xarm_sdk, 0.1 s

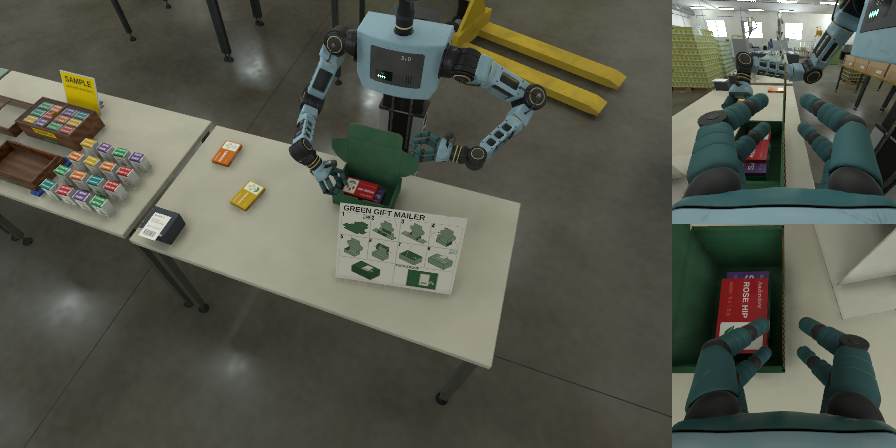R 459 -96 917, 0 67 -74, 100 0 0, 30, tips 18 -23 131, 19 23 131, -19 23 131, -19 -23 131. L 298 142 1083, 1 -100 0, -100 -1 2, 31, tips 19 24 131, 19 -24 131, -19 -24 131, -19 24 131. Base. Camera 1399 321 2190, -51 -24 -83, -37 93 -4
right.set_servo_cartesian([458.9, -96.0, 917.4, -179.7, -41.9, 90.0])
right.set_gripper_position(225)
right.move_thumb(18.3, -22.5, 130.7)
right.move_index(18.6, 23.3, 131.3)
right.move_middle(-18.6, 23.1, 131.0)
right.move_ring(-18.6, -23.0, 130.7)
left.set_servo_cartesian([298.0, 142.0, 1083.3, 88.9, -88.9, 1.5])
left.set_gripper_position(240)
left.move_thumb(18.7, 23.9, 131.3)
left.move_index(18.6, -23.8, 131.2)
left.move_middle(-18.6, -23.8, 130.9)
left.move_ring(-18.6, 24.2, 131.2)
base.move(0.0, 0.0, 0.0)

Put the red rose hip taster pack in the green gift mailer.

right.set_servo_cartesian([458.8, -91.8, 913.1, -180.0, -41.8, 90.3])
right.set_gripper_position(226)
right.move_thumb(18.3, -22.7, 130.8)
right.move_index(18.6, 23.4, 130.5)
right.move_middle(-18.6, 22.9, 130.6)
right.move_ring(-18.6, -23.4, 130.8)
left.set_servo_cartesian([298.0, 134.8, 1083.1, 83.4, -89.1, 7.0])
left.set_gripper_position(241)
left.move_thumb(18.7, 23.7, 131.2)
left.move_index(18.6, -24.0, 131.2)
left.move_middle(-18.6, -23.3, 130.8)
left.move_ring(-18.6, 24.4, 131.5)
base.move(0.0, 0.2, 0.0)
